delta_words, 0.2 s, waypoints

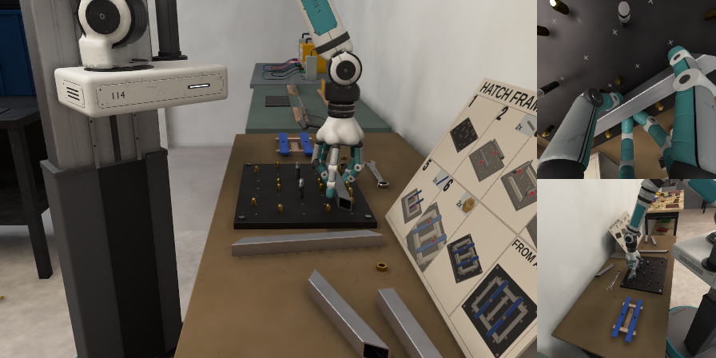R 159 357 976, 0 100 0, 100 0 0, 23, tips 0 -22 147, 89 -29 145, 9 16 146, -10 16 146, -89 -29 145. Base. Camera 1255, 0 34 94, 100 1 0

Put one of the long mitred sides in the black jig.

R up 3 close 1t500502499i500500500m501500500r499500500l500500500
